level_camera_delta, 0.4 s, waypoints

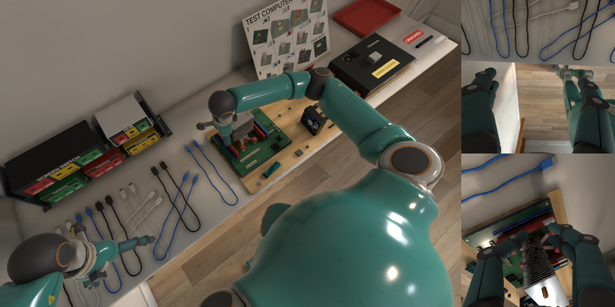R -62 702 416, -6 98 20, -29 -21 93, 31, tips 0 -25 146, 12 24 147, -12 24 147. L -291 578 1, 0 100 0, 81 0 58, 126, tips 0 75 145, 12 -74 147, -12 -74 147. Base. Camera 795, -5 90 43, 100 5 0

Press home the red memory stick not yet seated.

R506507509500502500501t500499500i500501500m500500500 L500500500 B500500500
